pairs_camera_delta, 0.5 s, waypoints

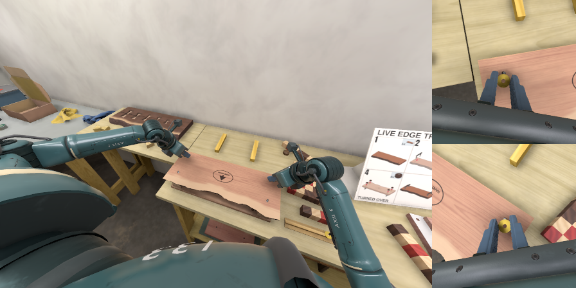R 225 129 558, -24 31 92, 90 -29 33, 21. L -139 44 654, 33 42 85, 74 45 -51, 22. Base. Camera 576, 0 -75 -66

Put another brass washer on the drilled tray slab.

R: position x=-5 y=-2 z=+15 grip=-2 | L: position x=+11 y=-1 z=+13 rotation rx=+0.1 ry=+0.0 rz=+0.0 grip=-2 | base forward=+0 left=+0 turn_left=+0.0
